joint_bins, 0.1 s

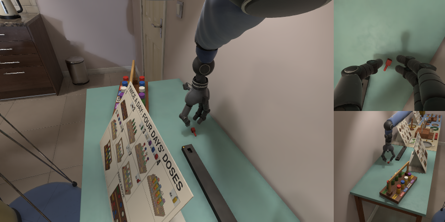R joints 93 44 -116 93 -66 -1 144, 792 -337 57, 1 -1 -100, 100 -9 1, 33, tips 0 -28 177, 15 27 178, -15 27 178. Torso joints 761. Camera 337 -680 543, 51 59 -62, 79 -62 6

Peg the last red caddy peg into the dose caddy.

129 127 124 127 131 129 124 44 128 123 129 128 131 129 128 131 129 124
